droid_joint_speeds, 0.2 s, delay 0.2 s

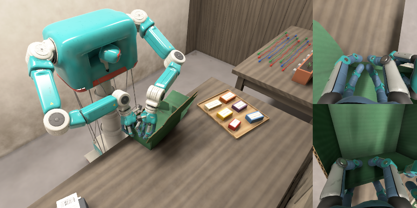R joints 54 29 -75 109 42 -87 130, 383 -77 828, 26 2 -96, 73 -66 19, 19, tips 0 -16 120, 19 0 121, 0 16 120, -16 0 119. L joints 60 17 -63 80 -116 60 -54, 465 -72 875, 12 -50 -86, -56 -75 36, 15, tips 0 17 123, 16 0 123, 0 -11 121, -11 0 121. Torso joints 490. Base. Camera 992 -467 1676, -55 50 -67, 69 73 -2

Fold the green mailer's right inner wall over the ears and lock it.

[0.00, 0.00, 0.00, 0.00, 0.00, 0.00, 0.00, 0.85, 0.000, 0.000, 0.000, 0.000, 0.000, 0.000, 0.000, 0.000, 0.000, 0.000, 0.000, 0.000, 0.00, 0.00, 0.00, 0.00, 0.00, 0.00, 0.00, 0.65, 0.000, 0.000, 0.000, 0.000, 0.000, 0.000, 0.000, -0.010, 0.000, -0.010, 0.000, 0.000, 0.000, 0.000, 0.000, 0.00]
